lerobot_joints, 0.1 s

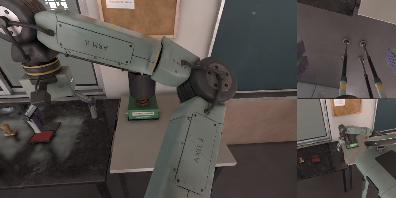R joints 49 115 -57 112 -53 107 -104, 565 100 339, 0 0 -100, 0 -100 0, 120. Torso joints 609. Base. Camera 238 -25 615, 77 -24 -59, -30 -95 0
{"j1.pos": 49.2, "j2.pos": 115.0, "j3.pos": -57.3, "j4.pos": 111.9, "j5.pos": -53.0, "j6.pos": 107.2, "j7.pos": -104.0, "grip.pos": 100, "t1.pos": 609.4, "forward.pos": 0.0, "left.pos": 0.0, "turn_left.pos": 0.0}

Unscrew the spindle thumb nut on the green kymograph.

{"j1.pos": 49.3, "j2.pos": 114.9, "j3.pos": -57.3, "j4.pos": 111.9, "j5.pos": -53.0, "j6.pos": 107.2, "j7.pos": -104.1, "grip.pos": 100, "t1.pos": 609.4, "forward.pos": 12.7, "left.pos": -14.9, "turn_left.pos": -0.4}
